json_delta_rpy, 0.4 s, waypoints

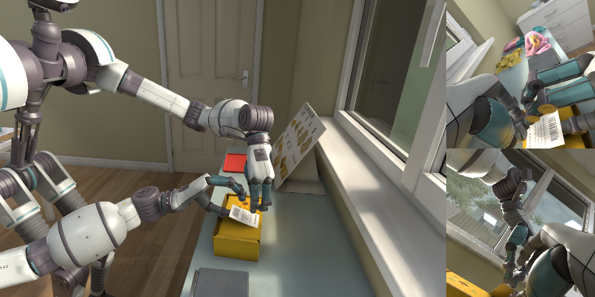R 727 -66 916, 92 9 -38, 38 3 92, 51, tips 21 23 153, 30 94 154, 6 94 154. L 786 -57 915, 3 -7 -100, -41 91 -8, 0, tips 21 -54 151, 31 -64 155, 6 -61 153. Base. Camera 858 -682 1346, -24 89 -39, 96 27 1

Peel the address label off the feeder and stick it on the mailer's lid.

{"right": {"position": {"x": 0.0, "y": 0.1, "z": -0.2}, "grip": 0.44, "thumb": {"thumb_x": 0.0, "thumb_y": -1.0, "thumb_z": -1.0}, "index": {"index_x": 0.0, "index_y": 0.1, "index_z": 0.0}, "middle": {"middle_x": 0.0, "middle_y": -0.8, "middle_z": 0.0}}, "left": {"position": {"x": -8.7, "y": -6.9, "z": -24.4}, "thumb": {"thumb_x": 3.4, "thumb_y": -18.1, "thumb_z": -7.3}, "index": {"index_x": -2.2, "index_y": 16.0, "index_z": -6.5}, "middle": {"middle_x": 0.3, "middle_y": 3.7, "middle_z": -1.9}}, "base": {"forward": 0.2, "left": 0.0, "turn_left": 0.0}}
